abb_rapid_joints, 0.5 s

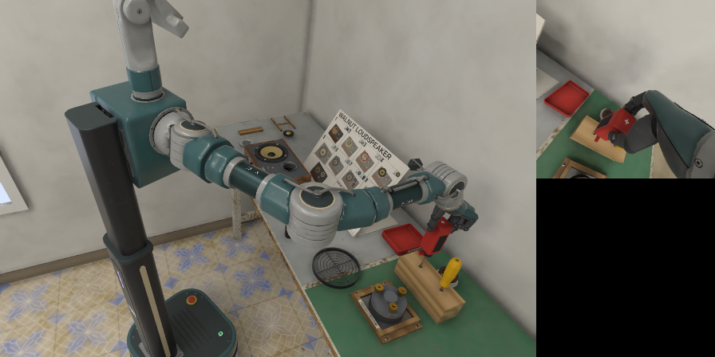R joints 80 86 -80 69 86 -54 5, 498 -652 237, -3 0 -100, 93 -37 -3, 35, tips 28 20 124, 23 71 125, 6 70 125, -10 42 56, -22 42 51. Torso joints 770. Base. Camera -298 -782 898, 56 55 -62, 72 -69 3
MoveAbsJ [79.6,86.5,-80.2,68.6,86.0,-53.8,4.9], vmax, fine, tool0;
g_MoveTo 35.1;
Set_thumb [28.0,20.3,124.1];
Set_index [22.7,70.9,125.4];
Set_middle [5.7,69.9,125.3];
Set_ring [-10.0,42.5,56.2];
Set_little [-21.8,41.6,51.2];
Set_torso [769.7];
Set_base [0.0,0.0,0.0];

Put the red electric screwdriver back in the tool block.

MoveAbsJ [76.3,86.2,-81.7,68.3,87.4,-49.2,5.1], vmax, fine, tool0;
g_MoveTo 19.8;
Set_thumb [24.0,50.3,115.1];
Set_index [21.7,54.5,120.7];
Set_middle [4.7,55.9,120.3];
Set_ring [-10.4,42.0,56.6];
Set_little [-21.2,40.8,51.9];
